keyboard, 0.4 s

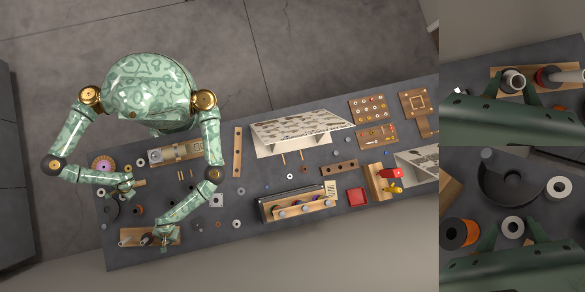R -494 1388 -98, -33 85 -42, -77 1 63, 61. L -245 1294 -294, -13 85 -51, -97 -1 25, 43. Base. Camera 1405, 1 99 12, 100 -1 0

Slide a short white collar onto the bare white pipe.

R> x27 L> x10
